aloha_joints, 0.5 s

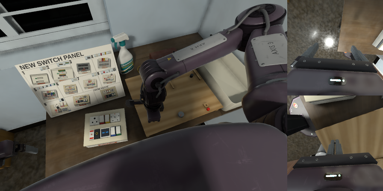R joints 88 39 -113 126 -71 -16 97, 317 -132 111, 0 -1 -100, 98 -21 0, 4. L joints 94 92 -113 115 -73 -8 112, 332 421 127, 0 0 -100, 0 -100 0, 110. Torso joints 744. Base. Head -20 60. Camera 117 -21 698, 47 -17 -87, -34 -94 0
[1.643, 1.607, -1.974, 2.013, -1.269, -0.142, 1.956, 1.00, 1.534, 0.688, -1.972, 2.204, -1.244, -0.276, 1.692, 0.03, 0.744, 0.000, 0.000, 0.000, -0.348, 1.049]

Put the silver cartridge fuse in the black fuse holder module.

[1.644, 1.608, -1.973, 2.016, -1.272, -0.142, 1.958, 1.00, 1.545, 0.191, -1.927, 1.926, -1.240, -0.146, 1.908, 0.00, 0.744, 0.000, 0.000, 0.000, -0.347, 1.049]
